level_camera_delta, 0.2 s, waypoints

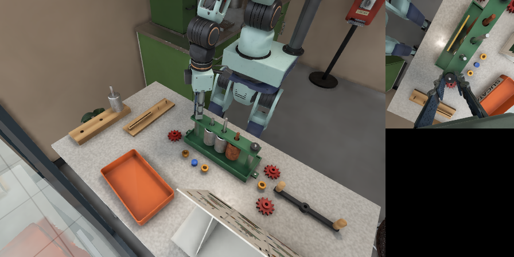R 33 515 549, -1 100 0, 14 0 -99, 28. Base. Camera 671, 2 75 67, 100 -2 0

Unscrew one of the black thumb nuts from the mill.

R499500499500442500472
